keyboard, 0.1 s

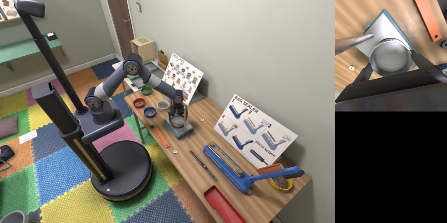R 16 962 838, -1 100 0, -99 -1 -14, 103. Base. Camera 1051, -5 72 69, 100 6 0

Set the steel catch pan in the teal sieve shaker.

> f4 w1 x13
